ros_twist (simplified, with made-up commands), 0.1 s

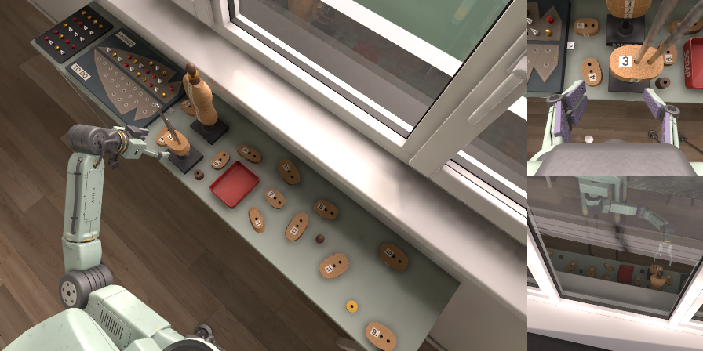R 498 564 117, 50 7 -86, 8 -100 -3, 91. Base. Camera 401 -32 1006, 27 29 -92, 70 -71 -2

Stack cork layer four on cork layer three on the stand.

twist: {linear: {x: 0.008, y: 0.157, z: -0.163}, angular: {x: -0.01, y: -0.07, z: 0.75}}
gripper: {position: 0.058}
cmd_vel: {linear: {x: 0.000, y: 0.000}, angular: {z: 0.00}}
